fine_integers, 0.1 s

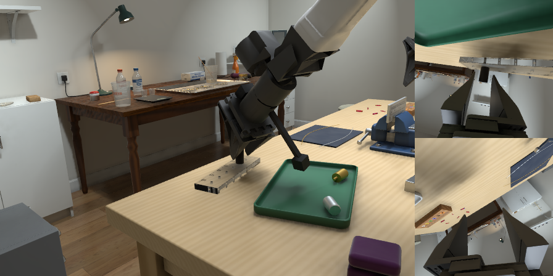R 296 -300 967, 70 6 -71, 23 93 30, 75. L 470 235 886, 72 -16 -68, 21 98 -1, 36. Camera 42 768 1115, 68 -68 -27, -72 -69 -5
29597,-30005,96720,4225,23393,2553,7500,47038,23547,88599,2449,23026,-1160,3600

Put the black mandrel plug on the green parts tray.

29597,-30004,96721,4224,23393,2554,7500,47027,23550,88538,2414,23045,-1173,2033
